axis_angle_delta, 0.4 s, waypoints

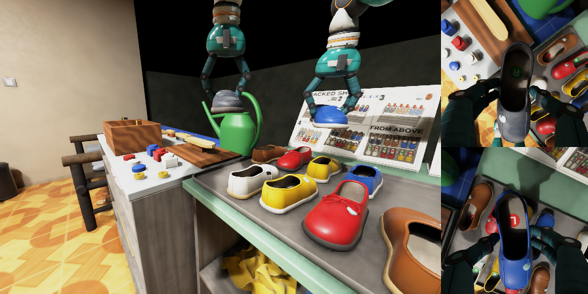R 638 -296 187, 17 -6 -98, -38 -92 -1, 48, tips 0 -33 145, 12 31 146, -12 33 146. L 632 -13 230, 20 1 -98, 1 -100 -1, 47, tips 0 33 145, 12 -30 146, -12 -32 147. Base. Head 0 15. Camera 190 -1 203, 97 0 -26, 0 -100 0

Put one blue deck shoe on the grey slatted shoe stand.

right position: 0.0 -12.0 4.0; rotation: -0.02 -0.04 1.00 15.9; gripper: 3.3; thumb: 0.0 2.4 -0.8; index: 0.0 -2.0 -0.5; middle: 0.0 -2.1 -0.5
left position: 1.0 -1.2 0.2; rotation: -0.27 -0.75 0.61 0.7; gripper: 3.2; thumb: 0.0 -2.5 -0.8; index: 0.0 2.0 -0.5; middle: 0.0 2.2 -0.7
base: 0.0 0.0 0.0
